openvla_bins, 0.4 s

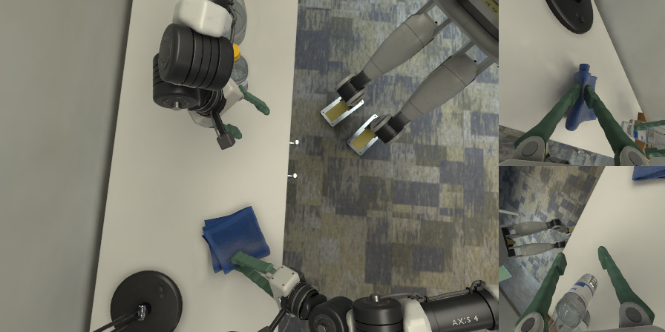R -2 -104 762, 46 13 88, -74 61 30, 68. L -21 218 776, -70 -24 67, -25 -80 -55, 7. Camera 859, 1 -13 -99

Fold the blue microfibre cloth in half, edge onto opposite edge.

128 128 128 128 128 128 140 121 95 87 57 141 130 9
